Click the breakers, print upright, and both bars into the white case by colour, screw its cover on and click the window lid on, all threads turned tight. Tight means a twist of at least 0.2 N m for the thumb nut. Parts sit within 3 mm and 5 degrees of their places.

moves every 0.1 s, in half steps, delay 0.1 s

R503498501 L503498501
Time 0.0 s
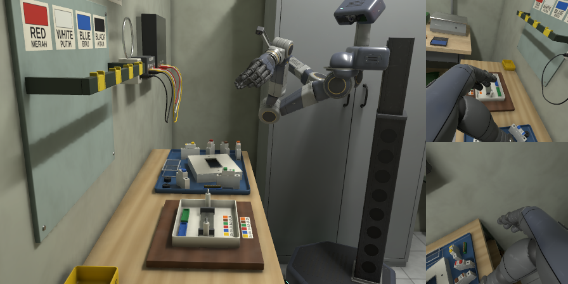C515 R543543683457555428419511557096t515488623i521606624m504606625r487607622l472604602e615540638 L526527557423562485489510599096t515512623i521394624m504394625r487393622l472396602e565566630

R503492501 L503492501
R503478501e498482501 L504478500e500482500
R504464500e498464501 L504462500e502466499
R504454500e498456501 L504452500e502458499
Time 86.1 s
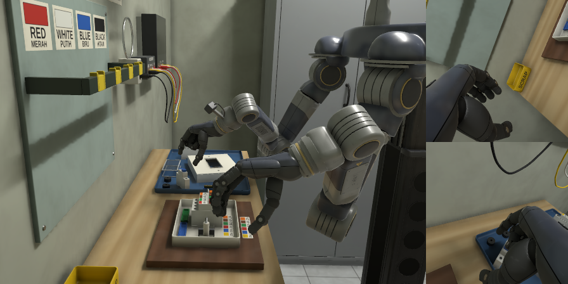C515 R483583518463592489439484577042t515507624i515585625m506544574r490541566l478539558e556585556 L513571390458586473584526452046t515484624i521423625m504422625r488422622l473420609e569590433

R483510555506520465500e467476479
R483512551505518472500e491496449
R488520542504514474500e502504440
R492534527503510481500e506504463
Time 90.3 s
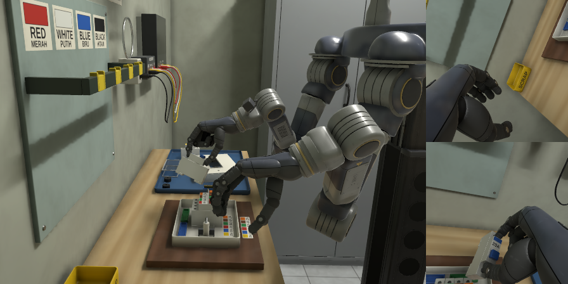C515 R493573479462589474410471534025t514518624i515572625m507545563r490542556l478542551e564588534 L513570390458586473584526452046t515484624i521423625m504422625r488422622l473420609e569590433

R517496414533470462500
R520504415532474464500
R516516436524480474500
R510526467513488486500
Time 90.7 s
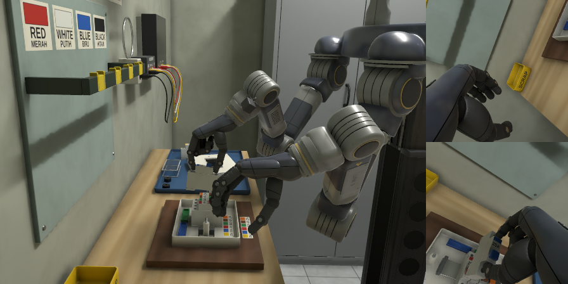C515 R498573459493600494401493507025t514519624i515572625m507545563r490542556l478542551e551573518 L513571390458586473584526453046t515484624i521423625m504422625r488422622l473420609e569590433

R504522489504494494500
hold
R502500504500500500500
hold
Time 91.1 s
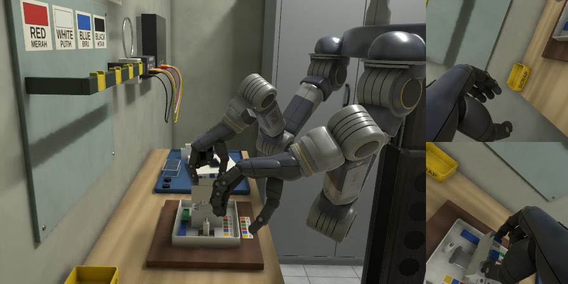C515 R499578455500600500400500501025t514519624i515572625m507545563r490542556l478542551e551571514 L513570390458586473584526452046t515484624i521423625m504422625r488422622l473420609e569590433

hold
R502514499503502501500
R501536497508504503500
R503546497511502504500
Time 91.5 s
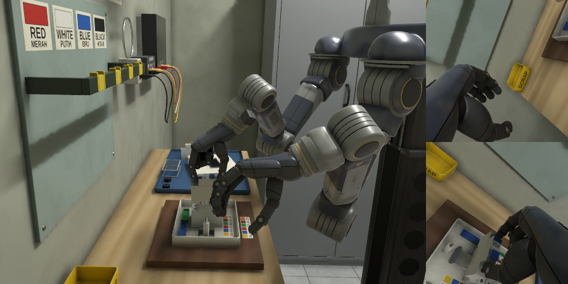C515 R499579454500600501400500502025t515519624i515572625m507545563r490542556l478542551e551571514 L513571390458586473584526453046t515484624i521423625m504422625r488422622l473420609e569590433

R503548497510500502500
R502538504
R501528508502500499500
R501520508
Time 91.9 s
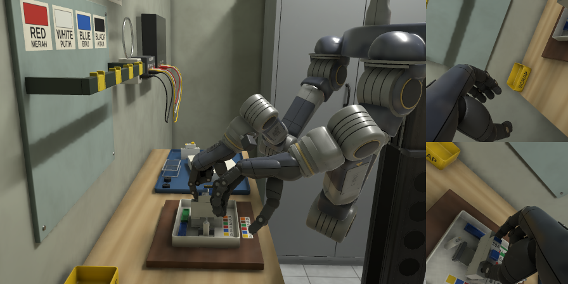C515 R499589454499600508400498502025t515519624i515572625m507545563r490542556l478542551e553573515 L513571390458586473584526453046t515484624i521423625m504422625r488422622l473420609e569590433

R502516506496500500500
R502516506494500501500
R503514507492500501500
R501512508489500500500
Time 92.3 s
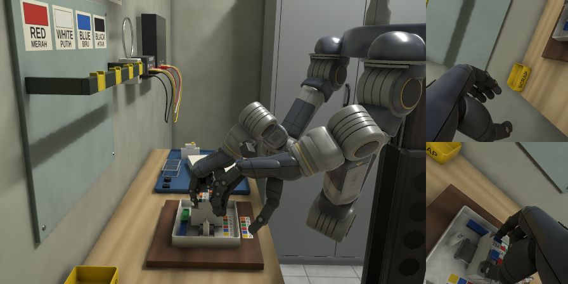C515 R499594455499600506400499503025t515519624i515572625m507545563r490542556l478542551e555576517 L513570390458586473584526452046t515484624i521423625m504422625r488422622l473420609e569590433

R501512508491500500500
R502512506494500501500e502508514
R502516504
R503520503
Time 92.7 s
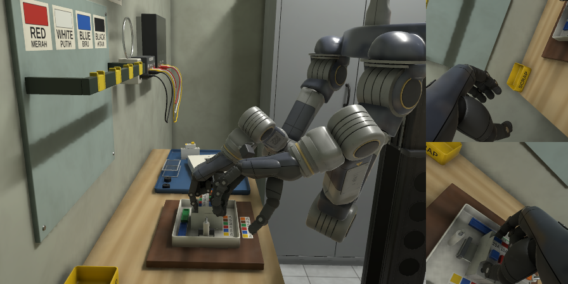C515 R499597456499600500400499503025t514519624i515572625m507545563r490542556l478542551e556579521 L513570390458586473584526452046t515484624i521423625m504422625r488422622l473420609e569590433

R503528503
R502534504
R502540504
R503542503
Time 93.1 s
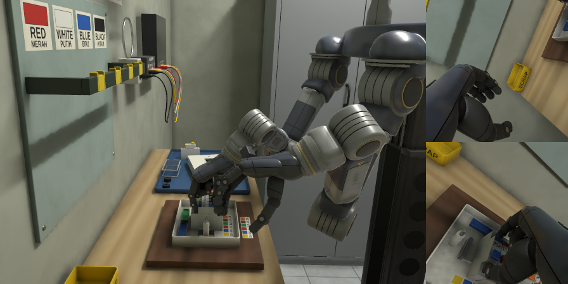C515 R499598456497600498400497503025t514518624i515571625m507545563r490542556l478542551e557579522 L513570390457586473584526452046t515484624i521423625m504422625r488422622l473420609e570590433

hold
R503532503
R504518505
R504504505
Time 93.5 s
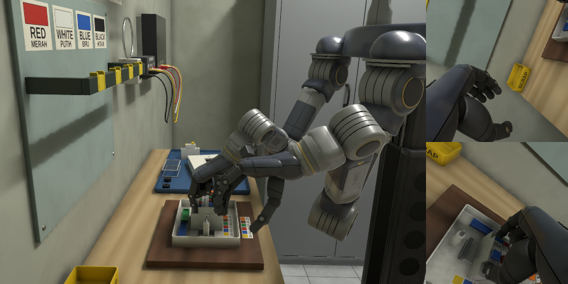C515 R499598456498600498400498503025t513518623i515571625m507545563r490542556l478542551e556579521 L513570390457586473584526452046t515484624i521423625m504422625r488422622l473420609e570590433

R503490503
R505488502
hold
R503490503
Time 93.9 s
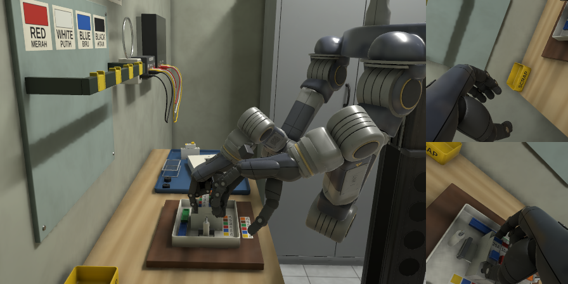C515 R499597456499600500400499503025t514518624i515571625m507545563r490542556l478542551e556579521 L513571390458587473584526453046t515484624i521423625m504422625r488422622l473420609e569590433

hold
Rt501516497i502483496r500501500
R503494501t501507499i501492499
Rt500499500i500501500r500499500
R502478504t500498500i500502500r500499500
R501458506t500497500i500503500
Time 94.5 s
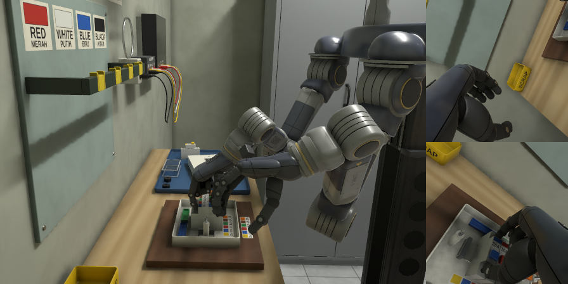C515 R499597456498600499400498503026t514517624i515573626m507545563r490542556l478542551e556579521 L513570390458586473584526453046t515484624i521423625m504422625r488422622l473420609e569590433

R498442520500500504500t500497500i500504500
R492430536498500512500t500490500i500511500m500499505r500499502l500500502
R484436559497498519500t500493500i500510500m500499506r500499506l501498505
R479452581497498523500m500500506r500499505l500499503
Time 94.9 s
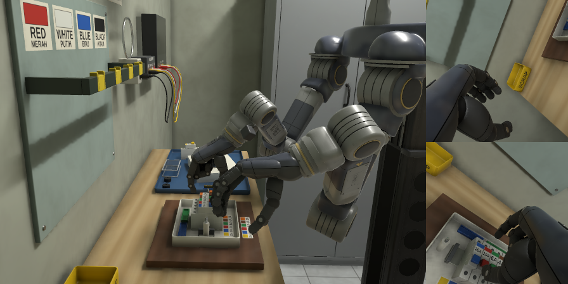C515 R497584460494600499400494503034t514513624i515578626m507544564r490541557l478542552e554577521 L513571390458586473584526453046t515484624i521423625m504422625r488422622l473420609e569590433

R475470594499498527500t501499500m500500506l501498505
R473482599502496530500m500500505r500500502l500499504
R473488599505496531500m500500504r500500502l501499503
R472488597506498530500r500500502l500500502
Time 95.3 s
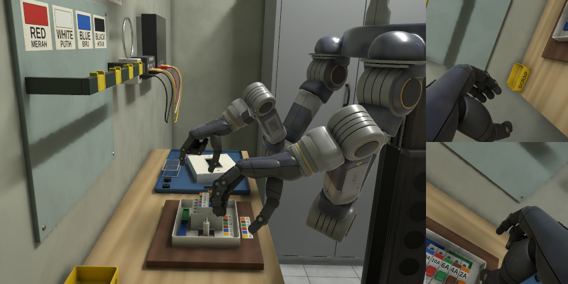C515 R491576479474596497403474500042t515508624i515585626m507544572r490540562l479539558e558584534 L513570390458586473584526452046t515484624i521423625m504422625r488422622l473420609e569590433

R472490597511500530500r500500502
R472490597514500527500r500500502
R474490596516500521500r500500502
R475492598516500517500
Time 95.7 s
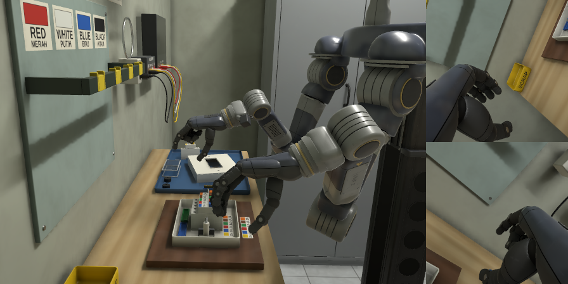C515 R484574501454588504411454496042t515508624i515585626m507544574r490540565l478539559e570591546 L513570390458586473584526452046t515484624i521423625m504422625r488422622l473420609e569590433

R476494600517500510500
R478496601516500502500
R481498602516500497500e505500522
R484500603515502495500
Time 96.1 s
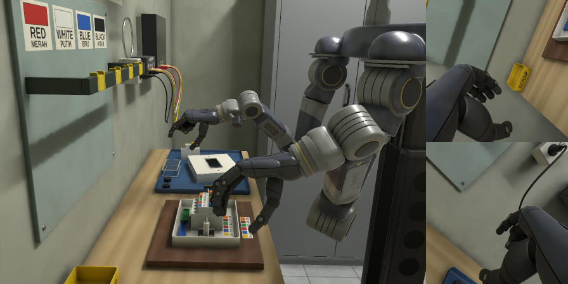C515 R478572523447584515415448489042t515508624i515585626m507544574r490540566l478539560e577594551 L513570390458586473584526452046t515484624i521423625m504422625r488422622l473420609e569590433

R487502601515502494500
R492504602515500494500
R494506603514500492500
R496510602510500487500
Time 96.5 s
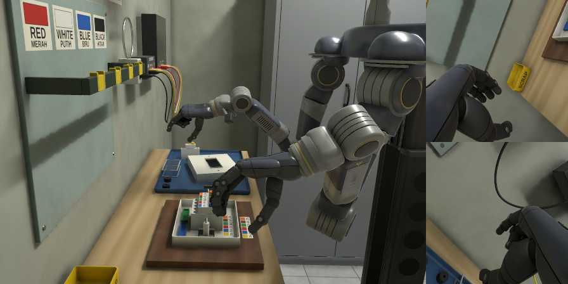C515 R475573547451584525413454484042t515508624i515585626m507544574r490540566l478539560e578594555 L513570390458586473584526452046t515484624i521423625m504422625r488422622l473420609e569590433

R499512603505500481500
R501514604500500476500
R504514605494500472500
R508516603490498472500
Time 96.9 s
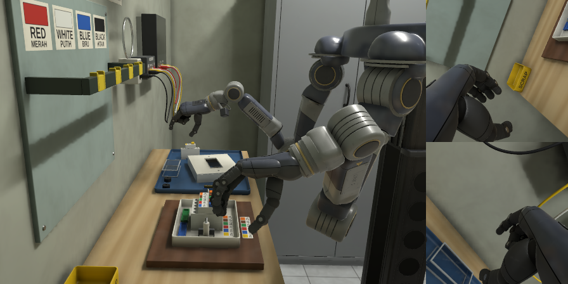C515 R474576570463588528407467482042t515508624i515585626m507544574r490540566l478539560e573592561 L513570390458586473584526452046t515484624i521423625m504422625r488422622l473420609e569590433

R508516603485498471500
R509518605484498472500
R510518604483498475500
R510518604482498477500e472458562
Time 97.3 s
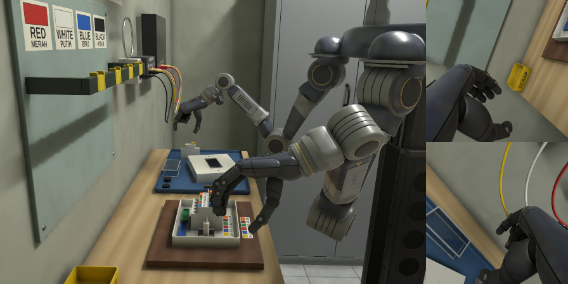C515 R476580593483597518402486483042t515508624i515585626m507544574r490540566l478539560e564585572 L513570390458586473584526452046t515484624i521423625m504422625r488422622l473420609e569590433

R508524599481498482500
R509534592483498486500
R508536564487498490500
R504534533493500494500
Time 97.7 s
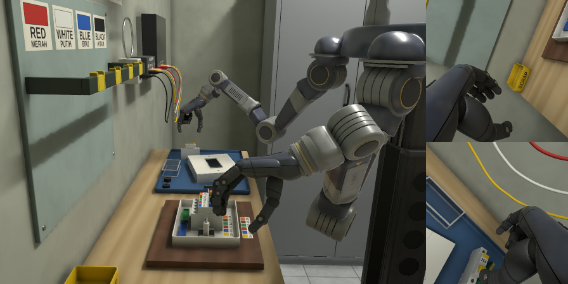C515 R479587614498600503402498482042t515508624i515585626m507544574r490540566l478539560e559576584 L513570390458586473584526452046t515484624i521423625m504422625r488422622l473420609e569590433

R503524512497500499500
hold
hold
hold
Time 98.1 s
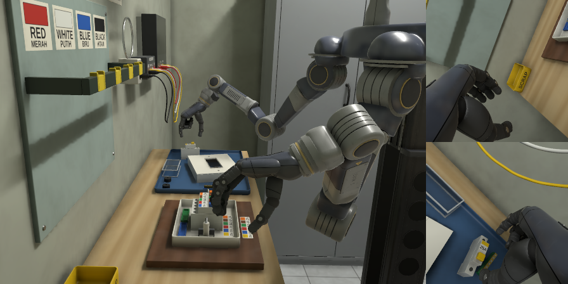C515 R480592619500600499402500481042t515508624i515585626m507544574r490540566l478539560e559575586 L513570390458586473584526452046t515484624i521423625m504422625r488422622l473420609e569590433

hold
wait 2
R501498497
hold
R501498497
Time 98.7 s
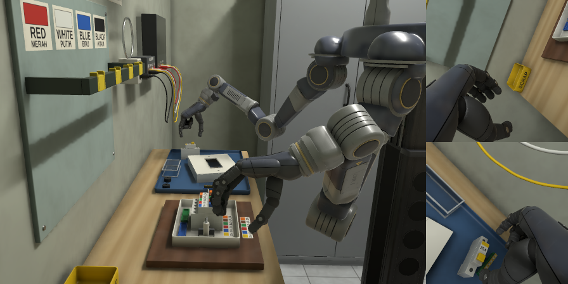C515 R479592618500600500402500481042t515508624i515585626m507544574r490540566l478539560e559575586 L513570390458586473584526452046t515484624i521423625m504422625r488422622l473420609e569590433

hold
hold
R502518499t500505500i500497499
R502538499
R501544497t500505500i500496500
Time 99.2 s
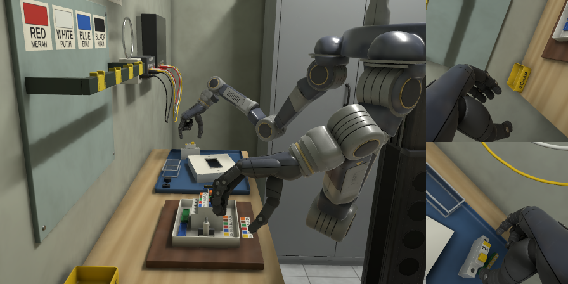C515 R479595618500600500402500481039t515510624i515583625m507544574r490540566l478539560e559576585 L513570390458586473584526452046t515484624i521423625m504422625r488422622l473420609e569590433

R501538497t500504500i500495500
R502526499t500504500i500495500
R502516499i500495500
R502508499t500503500i500495500
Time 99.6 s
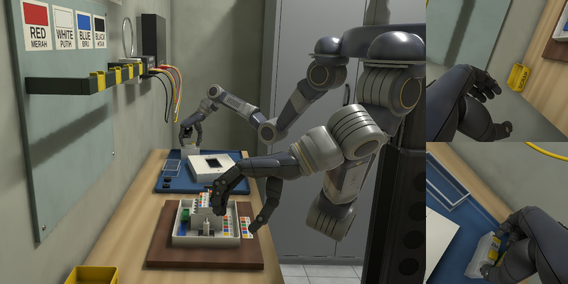C515 R479602618500600500402500481031t515515624i515578625m507544574r490540566l478539560e561578583 L513570390458586473584526452046t515484624i521423625m504422625r488422622l473420609e569590433

Rt500503500i500496500
Rt500504500i500496500
Rt499500500i500501500
Rt500505499i500495499r500500499
Rt500512498i501488498m500500497r500500497l501500497
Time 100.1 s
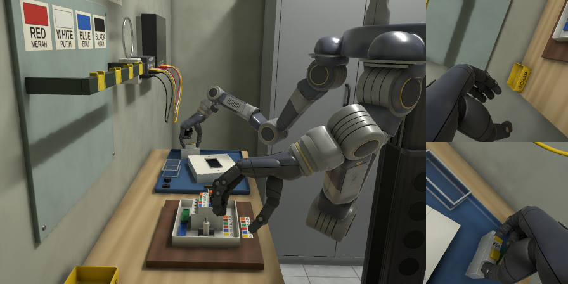C515 R479603618500600500402500481027t515517624i515575625m507544574r490540566l478539560e561578583 L513570390458586473584526452046t515484624i521423625m504422625r488422622l473420609e569590433

R503496501t501517497i502483497
R502490499m500500497r500500497
R502470499t502518497i502483497m500500497r500500497l501500498
R502448499i502483496m500500497l501500498
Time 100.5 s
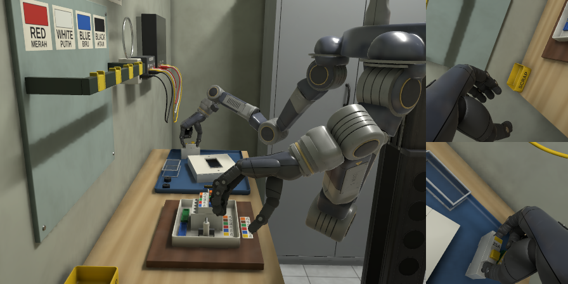C515 R479602618500600500402500481025t515519624i515573625m507544570r490540563l479539557e561578583 L513570390458586473584526452046t515484624i521423625m504422625r488422622l473420609e569590433

R504428498m500500497r500500497l500500498
R503414492m500500497r500500497l500500498
R506416469505500502500
R509426446511502506500m500500497r500501497l500501498
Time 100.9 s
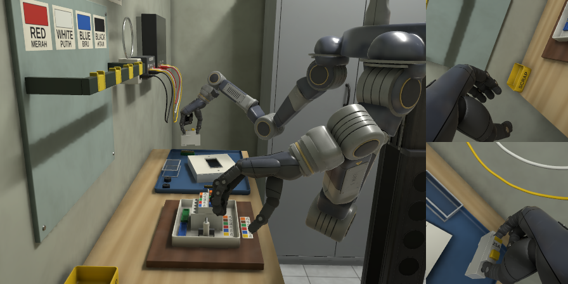C515 R479585617499600500402499482024t515519624i515572625m507544567r490540559l479539554e558574586 L513570390458586473584526452046t515484624i521423625m504422625r488422622l473420609e569590433

R513448420516502513500
R516466401518502516500
R517474394517502519500m500501498r500501499l500501499
R517476394518502523500
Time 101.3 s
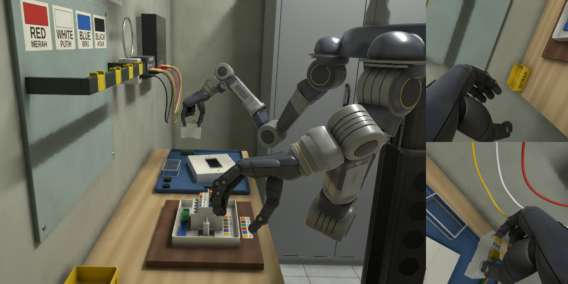C515 R482575599489599513402492483024t515519624i515572625m507544564r490541557l479540552e560580579 L513570390458586473584526452046t515484624i521423625m504422625r488422622l473420609e569590433

R518478396517502525500
R518478396514502527500r499502499l500501499
R518480396509502526500
R518480396507502525500
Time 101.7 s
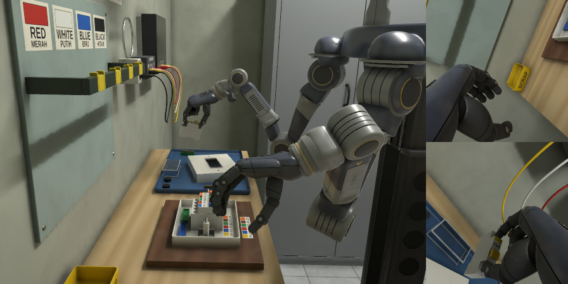C515 R484570576471592525405475483025t516519624i515572625m507545563r490542556l478542551e569589567 L513570390458586473584526452046t515484624i521423625m504422625r488422622l473420609e569590433

R519482398502500525500
R517484399497500523500
R515488400492500517500
R515488400487498510500
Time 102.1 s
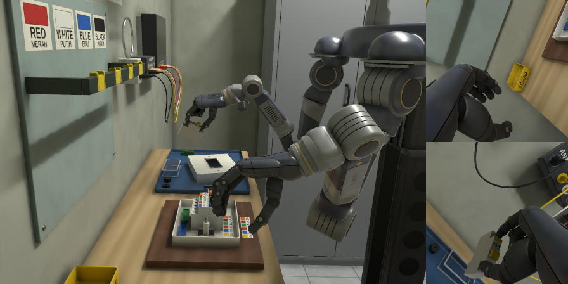C515 R487566553455585526411458483025t516519624i515572625m507545563r490543556l478542551e578594557 L513570390458586473584526452046t515484624i521423625m504422625r488422622l473420609e569590433

R516490401485498506500
R514494402485500505500
R514494400483500505500
R515496400483498505500e478494490
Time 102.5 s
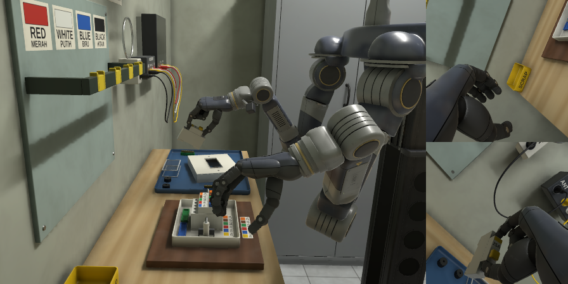C515 R490565530451585516413452488025t516519624i515572625m507545563r490543556l478542551e578594553 L513570390458586473584526452046t515484624i521423625m504422625r488422622l473420609e569590433

R515500400483498501500e468490488
R514502402483500496500
R514502400484500487500
R511504399485500480500
